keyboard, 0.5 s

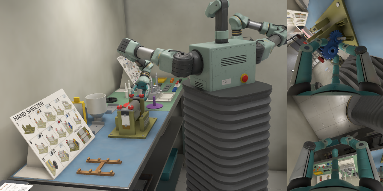R 554 400 2039, 0 100 0, -90 0 -43, 30, tips 0 -19 147, 21 13 147, -21 12 147. L -58 554 1817, -19 65 -73, 16 76 63, 42, tips 0 19 146, 31 -13 149, -31 -13 149. Base. Camera 669, -2 28 96, 100 7 0

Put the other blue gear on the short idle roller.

R> x1 L> a3 s6 x15
